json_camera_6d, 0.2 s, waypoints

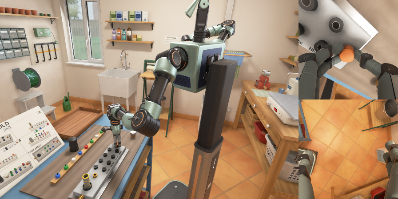R 242 -310 1520, -22 67 71, 39 -60 69, 126, tips 0 -75 146, 12 74 147, -12 74 147. L -205 276 1070, -3 92 39, -34 -38 86, 18, tips 0 18 144, 12 -16 145, -12 -19 146. Base. Camera 745, 3 -92 -39
{"right": {"position": [0.242, -0.310, 1.520], "rotation": [-0.893, -0.431, 0.131, 0.393, -0.602, 0.695], "gripper": 0.126, "thumb": [0.000, -0.075, 0.146], "index": [0.012, 0.074, 0.147], "middle": [-0.012, 0.074, 0.147]}, "left": {"position": [-0.205, 0.276, 1.070], "rotation": [-0.940, 0.106, -0.324, -0.340, -0.378, 0.861], "gripper": 0.018, "thumb": [0.000, 0.018, 0.144], "index": [0.012, -0.016, 0.145], "middle": [-0.012, -0.019, 0.146]}, "base": [0.000, 0.000, 0.000]}

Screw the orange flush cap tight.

{"right": {"position": [0.242, -0.310, 1.520], "rotation": [-0.893, -0.430, 0.131, 0.393, -0.603, 0.695], "gripper": 0.126, "thumb": [0.000, -0.075, 0.146], "index": [0.012, 0.074, 0.147], "middle": [-0.012, 0.074, 0.147]}, "left": {"position": [-0.204, 0.275, 1.071], "rotation": [-0.989, 0.029, -0.146, -0.146, -0.391, 0.909], "gripper": 0.003, "thumb": [0.000, 0.005, 0.140], "index": [0.012, -0.006, 0.142], "middle": [-0.012, -0.006, 0.142]}, "base": [0.000, 0.000, 0.000]}
